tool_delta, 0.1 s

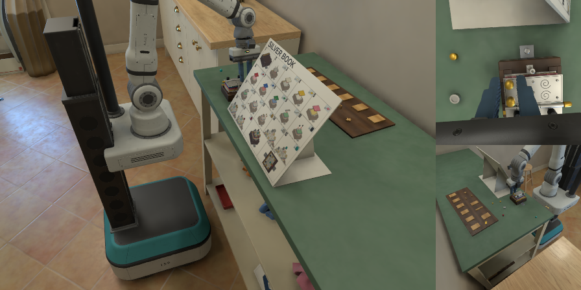R 107 576 1097, 7 98 -20, -95 0 -32, 20. Base. Camera 1506, 0 64 77, 100 1 0

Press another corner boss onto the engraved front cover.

R501491483499500504505 B500500500
